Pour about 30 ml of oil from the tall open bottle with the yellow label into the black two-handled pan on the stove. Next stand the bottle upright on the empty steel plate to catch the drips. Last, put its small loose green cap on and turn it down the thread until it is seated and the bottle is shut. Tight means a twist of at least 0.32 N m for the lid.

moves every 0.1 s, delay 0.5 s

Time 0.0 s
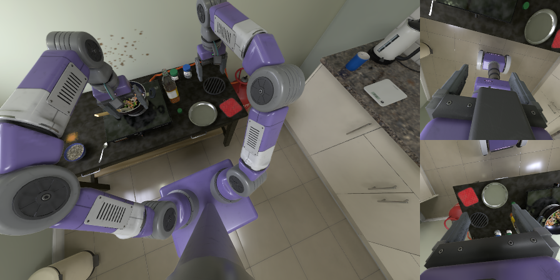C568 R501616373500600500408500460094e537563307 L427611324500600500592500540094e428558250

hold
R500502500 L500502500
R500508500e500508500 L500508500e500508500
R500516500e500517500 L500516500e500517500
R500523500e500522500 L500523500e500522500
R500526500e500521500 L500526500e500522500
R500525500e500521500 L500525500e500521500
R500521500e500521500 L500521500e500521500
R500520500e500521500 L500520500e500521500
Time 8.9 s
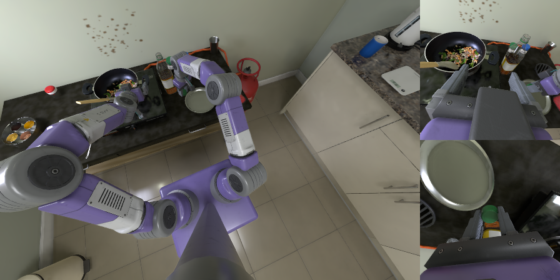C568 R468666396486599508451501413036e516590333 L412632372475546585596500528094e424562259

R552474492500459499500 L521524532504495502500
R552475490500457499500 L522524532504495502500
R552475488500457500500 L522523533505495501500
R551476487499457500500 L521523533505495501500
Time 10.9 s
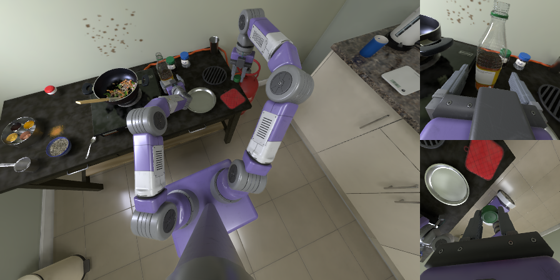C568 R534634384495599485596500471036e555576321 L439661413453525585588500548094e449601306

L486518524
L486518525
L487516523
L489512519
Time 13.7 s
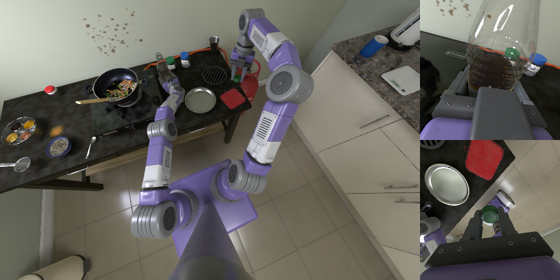C568 R534634384495599485596500471036e555576320 L428675433453526585588500548077e450633313

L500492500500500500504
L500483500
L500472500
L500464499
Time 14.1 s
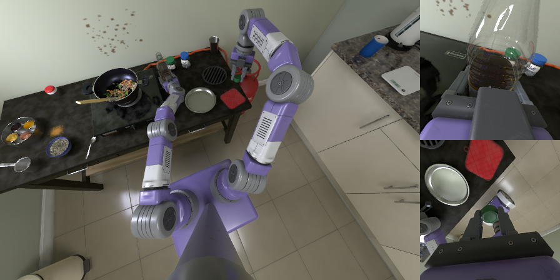C568 R534634384495599485596500471036e555576320 L428675433453526585588500548077e450633313

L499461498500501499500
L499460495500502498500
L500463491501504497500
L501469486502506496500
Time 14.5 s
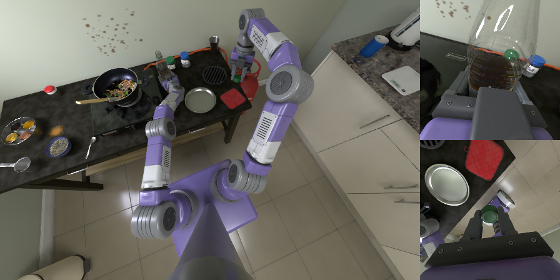C568 R534634384495599485596500471036e555576320 L428668433453526585588500548076e449628313

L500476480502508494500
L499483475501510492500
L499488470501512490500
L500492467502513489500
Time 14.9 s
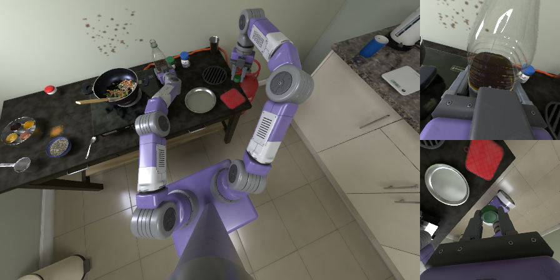C568 R534634384495599485596500471036e555576320 L428652430459527587590497544076e445611310

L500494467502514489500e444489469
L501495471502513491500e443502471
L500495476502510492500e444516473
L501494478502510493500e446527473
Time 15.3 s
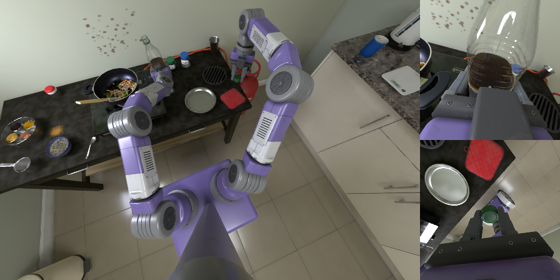C568 R534634384495599485596500471036e555576320 L428645418477530593594484529076e433594300

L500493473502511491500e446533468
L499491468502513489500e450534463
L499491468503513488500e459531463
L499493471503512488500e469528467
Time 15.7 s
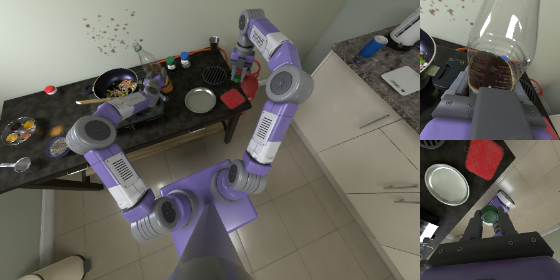C568 R534634384495599485596500471036e555576320 L428644406498530595595471512076e409594287

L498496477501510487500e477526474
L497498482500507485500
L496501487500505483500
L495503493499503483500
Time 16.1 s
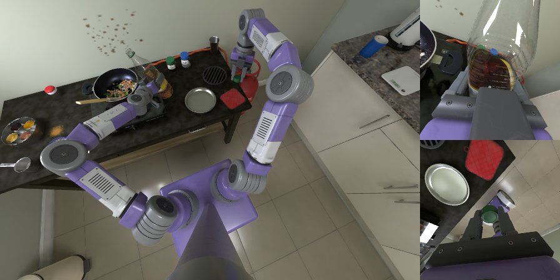C568 R534634384495599485596500471036e555576321 L428642394517527595591458496076e389606273

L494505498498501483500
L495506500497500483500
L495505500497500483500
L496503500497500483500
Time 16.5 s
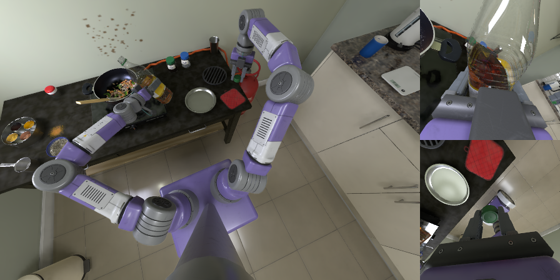C568 R534634384495599485596500471036e555576320 L427642386533521592579440485076e380617263

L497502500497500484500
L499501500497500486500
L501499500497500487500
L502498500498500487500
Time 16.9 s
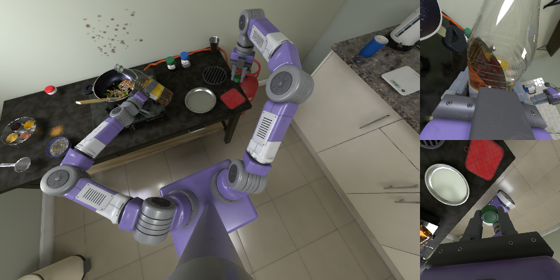C568 R534634384495599485596500471036e555576320 L424645385540515591558420488076e378625261

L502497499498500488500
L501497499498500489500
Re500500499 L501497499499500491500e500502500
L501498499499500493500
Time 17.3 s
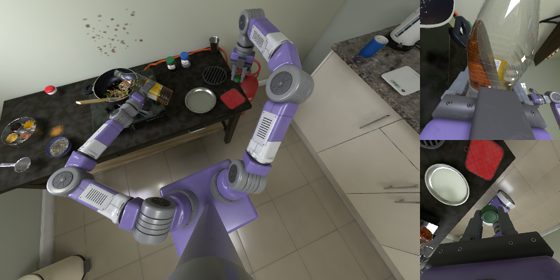C568 R534634384495599485596500471036e555576320 L424645386542511590540409492076e378629261

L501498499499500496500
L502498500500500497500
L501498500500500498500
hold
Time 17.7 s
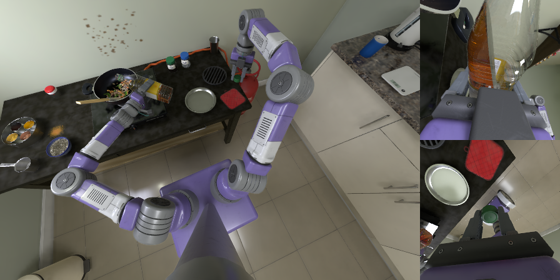C568 R534634384495599485596500471036e555576320 L424645385544507590526404495076e378632261

hold
hold
hold
hold
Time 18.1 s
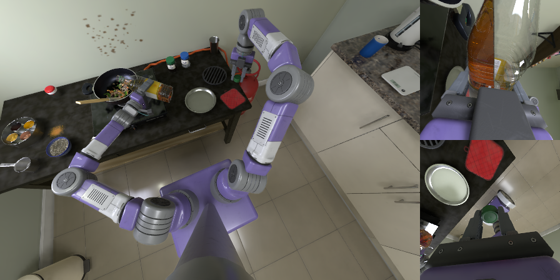C568 R534634384495599485596500471036e555576320 L425645385544506590523403496076e378632261

hold
hold
hold
hold
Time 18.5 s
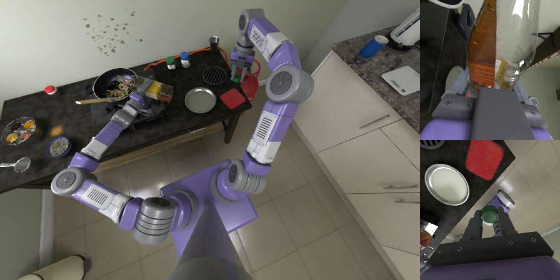C568 R534634384495599485596500471036e555576320 L425645385544506590523403496076e378632261

hold
hold
hold
hold
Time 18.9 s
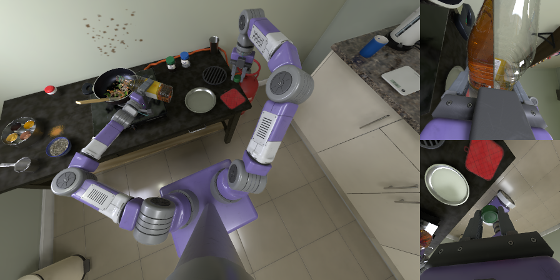C568 R534634384495599485596500471036e555576320 L425645385544506590523403496076e378632261

hold
L500498499500500499500
hold
L501498500500500498500
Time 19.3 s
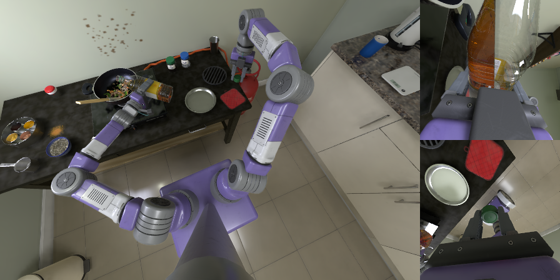C568 R534634384495599485596500471036e555576320 L425645385544506590523403496076e378632261

L501497500500500497500
L501496500500500496500
L500496499499500496500
L500496499499500496500
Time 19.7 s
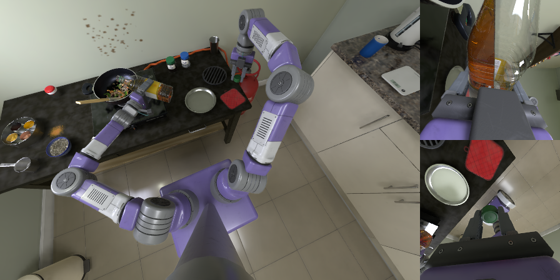C568 R534634384495599485596500471036e555576320 L425645385544506590522403496076e378632261

L501496500500500496500
L501497500500500496500
L500497499500500497500
L500496499500500497500
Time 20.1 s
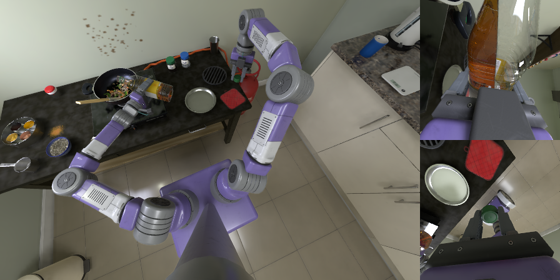C568 R534634384495599485596500471036e555576320 L425644385544505590517402497076e378632261

L501496500499500497500
L501497500499500497500
hold
hold
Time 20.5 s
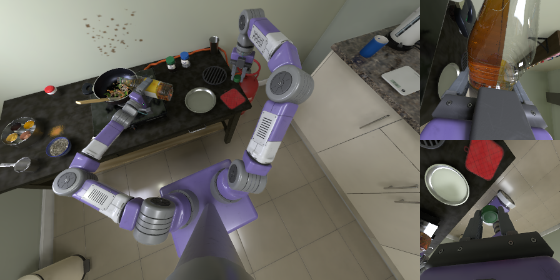C568 R534634384495599485596500471036e555576320 L425643385544503590512401497076e378633261

hold
L500498500
hold
hold
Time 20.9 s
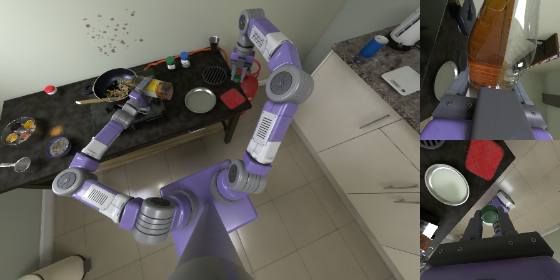C568 R534634384495599485596500471036e555576320 L425642385544503590508400499076e378633261

hold
hold
hold
hold
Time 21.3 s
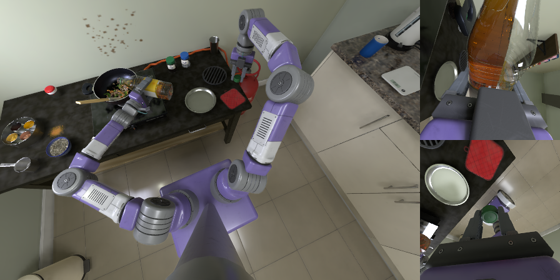C568 R534634384495599485596500471036e555576320 L425642385544503590509400499076e378633261

hold
hold
hold
hold
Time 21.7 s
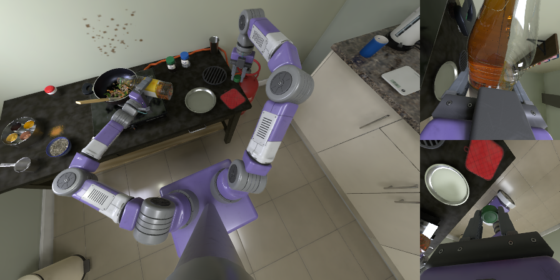C568 R534634384495599485596500471036e555576320 L425642385544503590509400499076e378633261

hold
L500499499
L500500499501500502500
L500501500502500505500
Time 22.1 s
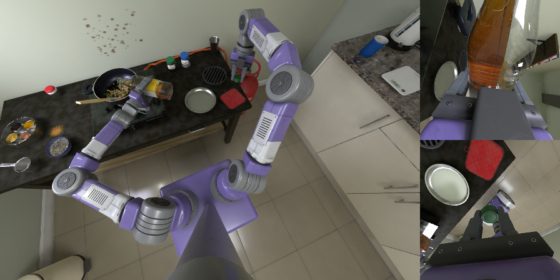C568 R534634384495599485596500471036e555576320 L425642385544503590509400499076e378633261

L499501500502500507500
L498502500502500509500
L498502500502500511500
L497502500502500511500
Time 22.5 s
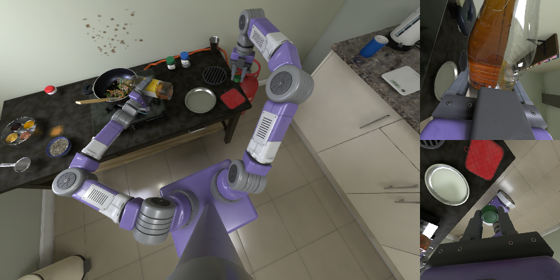C568 R534634384495599485596500471036e555576320 L425642385544503590510401498076e378633261

L496502500502500511500
L495502501503500512500
L495501501503500512500
L495501501502500511500
